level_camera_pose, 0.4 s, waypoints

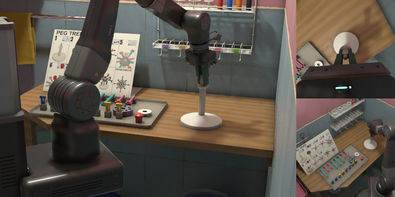R 207 442 1562, 16 98 14, 66 0 -75, 16. Base. Camera 609, 0 31 95, 100 -1 0
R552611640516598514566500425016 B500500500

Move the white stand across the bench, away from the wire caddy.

R552611640516598514566500425034
